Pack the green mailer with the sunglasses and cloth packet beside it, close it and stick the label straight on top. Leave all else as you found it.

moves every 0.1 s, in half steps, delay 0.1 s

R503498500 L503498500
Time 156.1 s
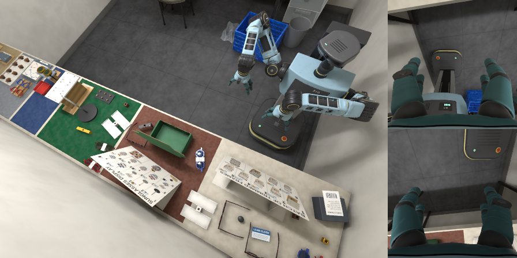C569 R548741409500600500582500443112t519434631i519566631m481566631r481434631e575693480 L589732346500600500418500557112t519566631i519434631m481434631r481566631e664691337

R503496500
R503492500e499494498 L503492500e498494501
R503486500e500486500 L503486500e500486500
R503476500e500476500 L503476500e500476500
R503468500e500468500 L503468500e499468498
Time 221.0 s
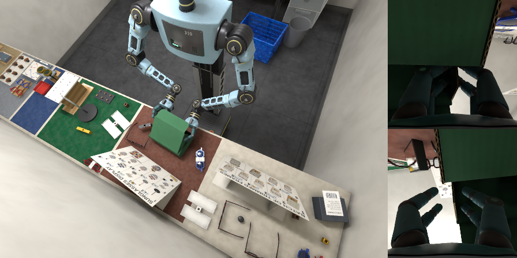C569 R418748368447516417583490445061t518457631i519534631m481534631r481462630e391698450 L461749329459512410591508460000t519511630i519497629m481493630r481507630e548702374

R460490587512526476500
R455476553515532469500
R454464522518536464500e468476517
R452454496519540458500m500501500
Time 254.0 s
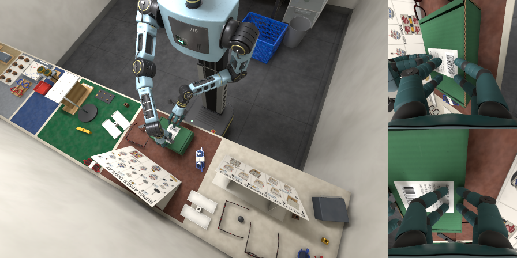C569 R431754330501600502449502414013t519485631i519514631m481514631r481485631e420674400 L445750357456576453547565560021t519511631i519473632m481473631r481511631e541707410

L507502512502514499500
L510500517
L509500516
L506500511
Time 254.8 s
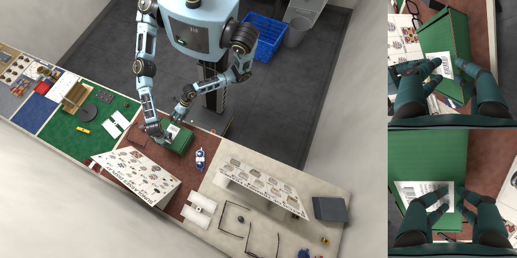C569 R431754330501600502449502414013t519485631i519514631m481514631r481485631e420674400 L447750361452577457552564556021t519511631i519473632m481473631r481511631e545707410

R503476508489500506500m500508502e441506521 L550484487500498500500t500523500i500493499m500493500r500523500
R513470520i500506502 L574480472503494498500t500529500i500483500m500483500r500531500
R524472542i500499499m500499499 L586478461504488495500t500522500
R535490561498500501500i500495498m500495498 L591478452504482492500
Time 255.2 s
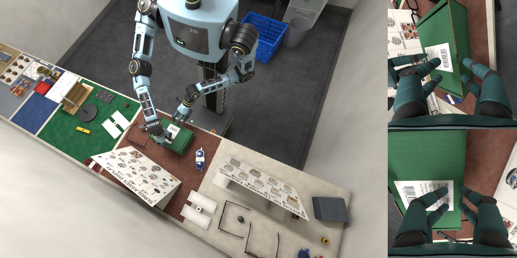C569 R431752330499600498449497414019t519485631i519520634m481521633r481485631e413675403 L453749358453577457552563557046t519531632i519468631m481469631r481529632e551706410

R536508565i500495498m500494498 L593480444504478492500m500495500e540490487
R526524548 L593482438504476489500r500502500
R513534528i500498499 L594482435504476489500
R506526511 L594482435506478488500
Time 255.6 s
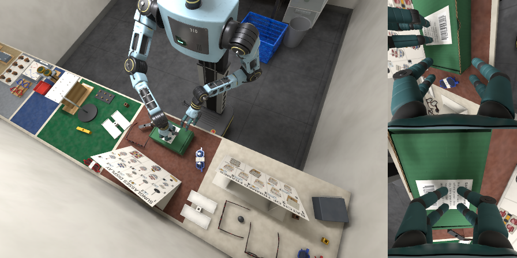C569 R437753340498600497449496414015t519485631i519516632m481516631r481485631e407679409 L470745348462581455548559565069t519543631i519457631m481458631r481543631e560704408

R504512505 L589484442506478491500
R502488503m500499500 L565488459504484492500
R502472506 L536494478
R508466517 L514496492
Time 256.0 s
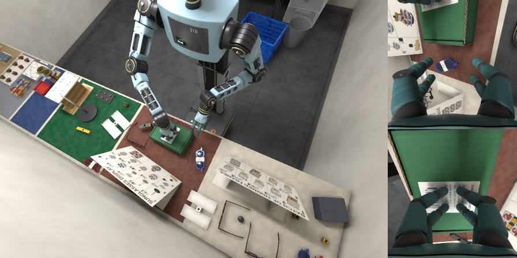C569 R437754340498600497449497414014t519485631i519515631m481515631r481486631e407679409 L483743339471584454543555572069t519543631i519457631m481457631r481543631e563703406

R514474532
R525494546
R528510551
R521526539
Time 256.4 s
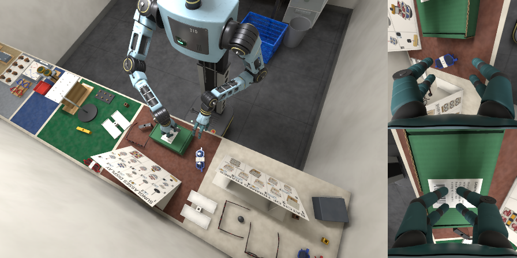C569 R440750345498600497449496414014t519485631i519515631m481515631r481486631e403681412 L484742338472584454543554572069t519543631i519457631m481457631r481543631e563703406

R511532522
R504528509
R501512504
R501482502
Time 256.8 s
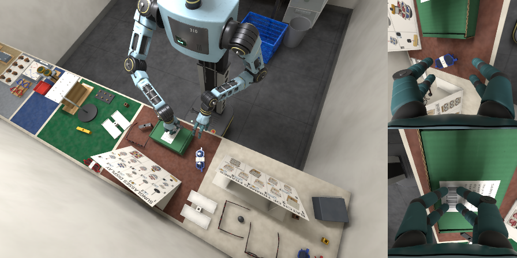C569 R442755349498600497449497414013t519485631i519515631m481514631r481486631e404682414 L484742338472584454543554572069t519543631i519457631m481457631r481543631e563703406

R498458504e482484499
R482440516497500502500e460478510
R461438531492500503500
R435444551488500507500
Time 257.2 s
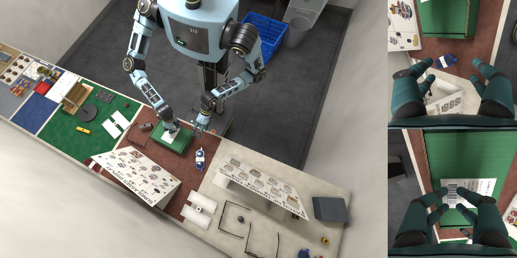C569 R441748350497600496449495414013t519485631i519515631m481514631r481486631e398680416 L484742338472584454543554572069t519543631i519457631m481457631r481543631e563703406

R416450565484500509500
R403454574483500510500
R397456579483500510500
R395456580481500512500e420458610
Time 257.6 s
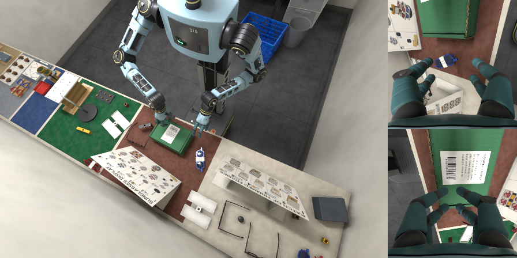C569 R427740360493599487450485415013t519485631i519515631m481514631r481486631e384676430 L484742338472584454543554572069t519543631i519457631m481457631r481543631e563703406

R402458576484500512500e430452607
R430468557489500508500
hold
hold
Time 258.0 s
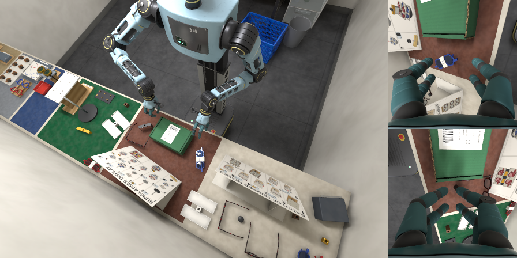C569 R413734371488597478451475416013t519485631i519515631m481514631r481486631e375670444 L484742338472584453543554572069t519543631i519457631m481457631r481543631e563703406

R497498502
hold
hold
hold
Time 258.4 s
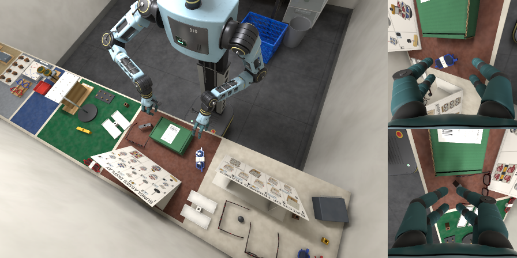C569 R412734371487597478451474417013t519485631i519515631m481514631r481486631e375670445 L484742338472584454543554572069t519543631i519457631m481457631r481543631e563703406

hold
L502498503
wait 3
R494498522497500502500t500488500i500512500m500512500r500488500
R487498542494500505500t500476500i500524500m500524500r500476500
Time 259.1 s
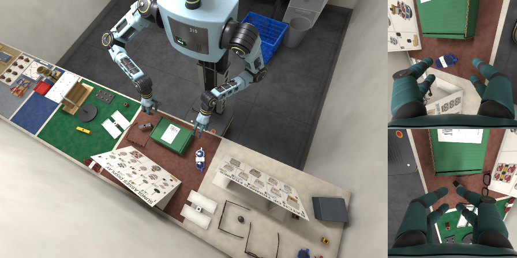C569 R411734372487597478451474417018t519483631i519517631m481516631r481483631e375670446 L484742338472584453543554572069t519543631i519457631m481457631r481543631e563703406

R480498557491500504500t500474500i500526500m500527500r500473500
R478498564491498504500
R476498565491498504500
R478498561492498506500 L501500502
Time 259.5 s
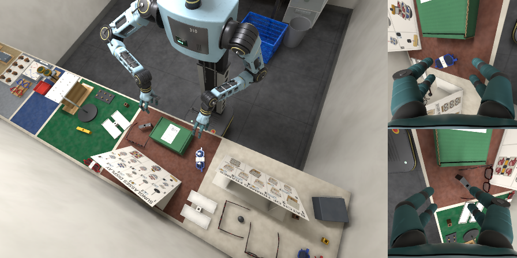C569 R408733381484595473453468418067t519458631i519541631m481542632r481458631e372666457 L484742338472584453543554572069t519543631i519457631m481457631r481543631e563703406

R485498544
R494498525
Ri500501500
hold
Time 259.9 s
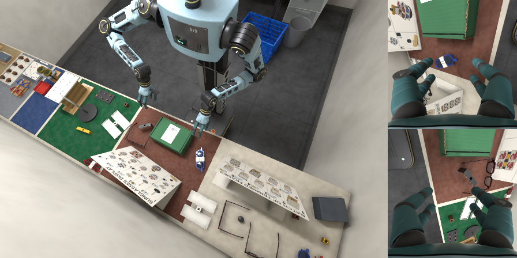C569 R406733387483594470454466418069t519457631i519542631m481543631r481457631e371664463 L484742339472584453543554572069t519543631i519457631m481457631r481543631e563703406

hold
hold
hold
hold
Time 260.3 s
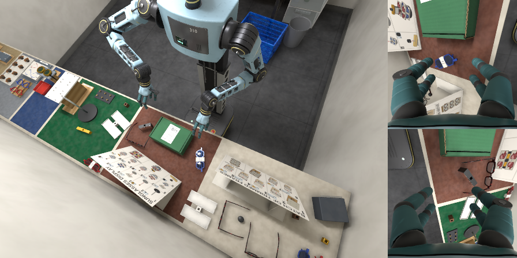C569 R406733387483594471454466418070t519457631i519543631m481543631r481457631e371664463 L484742338472584453543554572069t519543631i519457631m481457631r481543631e563703406

hold
hold
hold
hold
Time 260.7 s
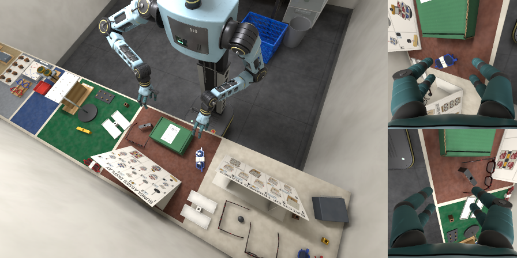C569 R406733387483594471454466418070t519457631i519543631m481543631r481457631e371664463 L484742338472584453543554572069t519543631i519457631m481457631r481543631e563703406

done
